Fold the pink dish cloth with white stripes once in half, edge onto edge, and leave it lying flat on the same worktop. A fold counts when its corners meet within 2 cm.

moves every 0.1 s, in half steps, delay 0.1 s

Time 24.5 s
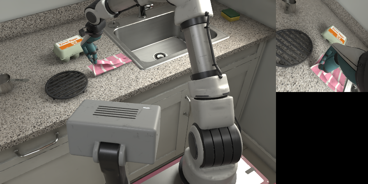C542 R447662479518596478431528566000t515539623i516554624m506545563r490543556e531566425

R469526530489526484500t502511496i502489496
R472536527489528484500
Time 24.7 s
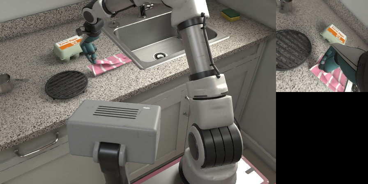C542 R444664481520594474436533569000t515539623i516554624m506545563r490543556e527570427

R479538523492520488500t501512496
R488536516
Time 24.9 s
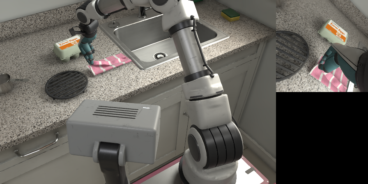C542 R441668484522592468446539574000t515538624i517553624m506545563r490543556e520575430

R495518504500502500500t501510497i501492497m500500501r500500501
R501500496t501504499i500498499m500499505r500498505
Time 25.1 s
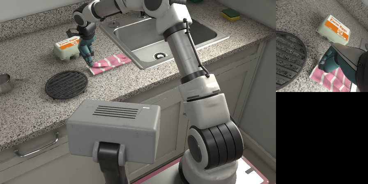C542 R440672486524591465450542575000t515538624i517553624m506545563r490543556e516579432

R505484490507498504500t500497500i499505501m500499509r500500507e516482491
R507472488518496511500t500495501i499507501m500499506r500498508
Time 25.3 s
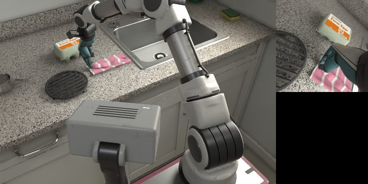C542 R440673486523591465450542576000t515538624i517554624m506545564r490542557e516579432

R511466482524494518500t500494501i499507501r500499506
R516472477524492518500m500500502
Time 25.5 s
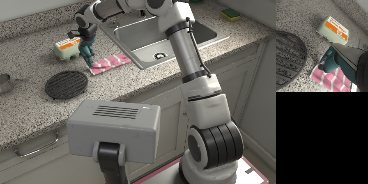C542 R440670485520594471447535577000t515537624i516557625m506544570r490542562e519575430

R517482474526492517500t500499500i500501500m500500502
R516490475526494519500m500500502
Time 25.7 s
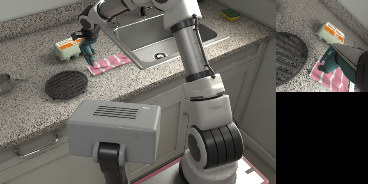C542 R442668483514597480443525578004t515533625i516560625m506544570r490541565e523568424

R512498478526494519500m500500502
R511504482526494517500m500500502
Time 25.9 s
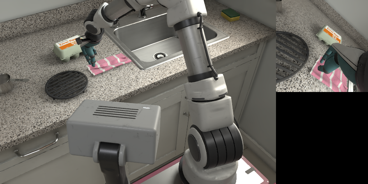C542 R443667481507599490440512579004t515533624i516561625m506544572r490541566e525563418

R505502488517494514500
R502498493
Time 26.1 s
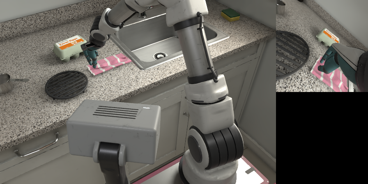C542 R444668480501600500437501578004t515534624i516560625m507544573r490541566e522558411

hold
hold
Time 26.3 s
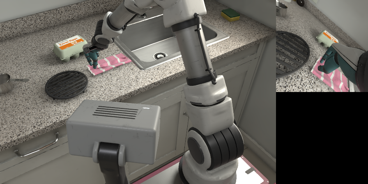C542 R445668480497600503436496577004t515534624i516560625m507544574r490541566e521557408

hold
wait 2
R497498497
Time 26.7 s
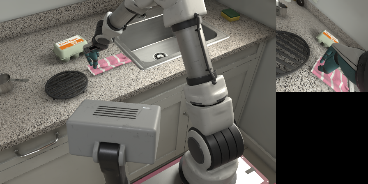C542 R445668480498600502436497577004t515534624i516560625m507544574r490541566e521557408

hold
hold
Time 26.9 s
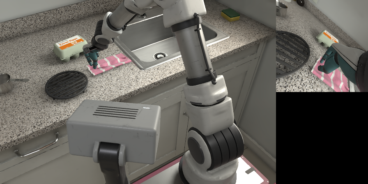C542 R444668479498600502436497577004t515534624i516560625m507544574r490541566e521557408

R506496498
R530494502502504499500
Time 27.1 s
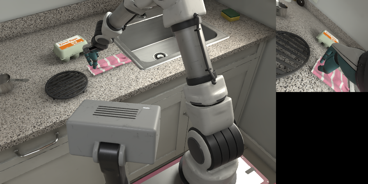C542 R444668479498600502436497577004t515534624i516560625m507544574r490541566e521558408

R553496503500508500500
R540510503500510500500
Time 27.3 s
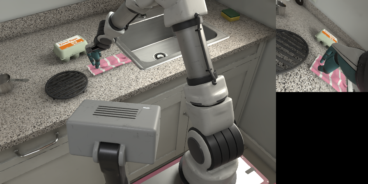C542 R449668480498600503438496578004t515534624i516560625m507544574r490541566e522557407

R515526502500510500500
R499528496500508500500
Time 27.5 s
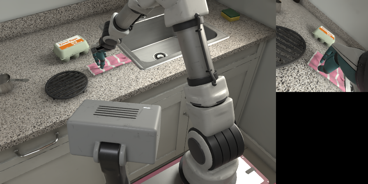C542 R452670481498600503441496580004t515534624i516560625m507544574r490541566e521556405

R499522498499508498500
R499512498
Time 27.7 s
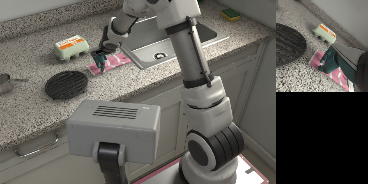C542 R452673480498600502443497582004t515534624i516560625m507544574r490541566e516557404

R498506501502502499500t500496500i499503500
R497502503
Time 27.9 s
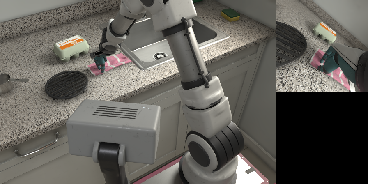C542 R452674481498600502444497583004t515534624i516560625m507544574r490541566e513557403

R495500504t500493500i499506500
R495500506t501492500i500505500
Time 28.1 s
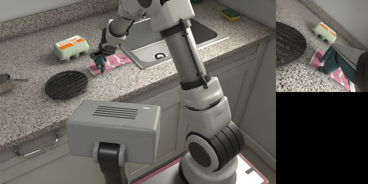C542 R452674481498600503444497583008t514531624i515563625m507544574r490541566e512558402

R495500506t501492500i500506500
R495500506t501490500i500506500
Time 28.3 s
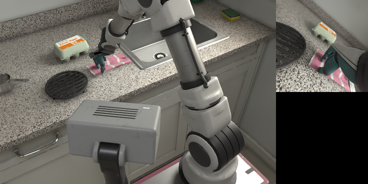C542 R451674482499600503444497583013t514527624i515566625m507544574r490541566e512558403

R495498506t502490500i500506500
R495498504t502489500i500506500
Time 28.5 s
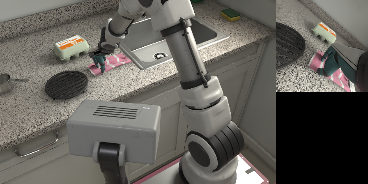C542 R451674483499600503444497583019t515523624i515570625m507544574r490541566e512558404

R495498506t501489500i500507500
R495498506t501489500i500506500
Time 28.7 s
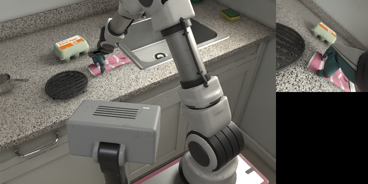C542 R450674484499600503444497583027t516517624i515573625m507544574r490541566e512559405

R495498506t500489500i500507500
R495498504t500491500i500506500
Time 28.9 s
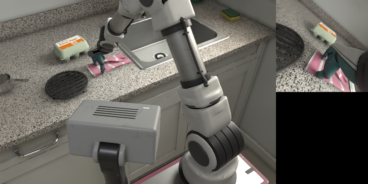C542 R450674484499600503445497583035t516511624i515577625m506544574r490541566e513559406

R497498505t500491499i500507500
R497498505t500493499i500506500
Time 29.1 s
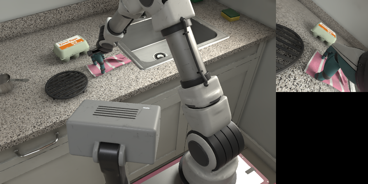C542 R449674485499600503444497583042t516506624i515581625m506544574r490541566e513560407

R495498506t500492499i500507500
Rt499494500
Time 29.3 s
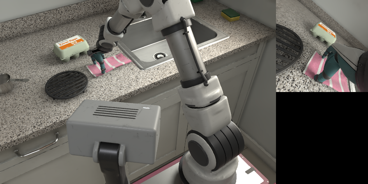C542 R449675486499600503444497583048t516501623i515585625m506544574r490541566e513560408

R496494501t499494500i500506500
R496480501t499497501
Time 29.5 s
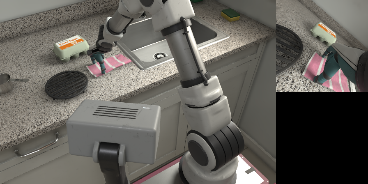C542 R449675486499600503444497583054t515497623i515589625m506544574r490541566e513560408

R499464502t500502501e537494512
R506458505t500506501e545492512
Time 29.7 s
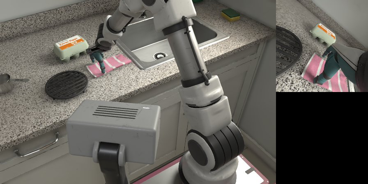C542 R448672487499600503444497583058t515495623i515591625m506544574r490541566e514560409

R512462507t500506501
R507476502t500504500
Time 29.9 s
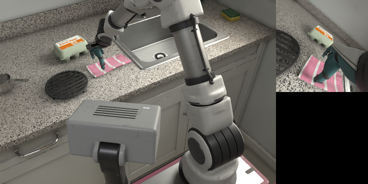C542 R449668488499600503444497583054t515499624i515592625m506544574r490541566e519559410

Rt500502500
hold
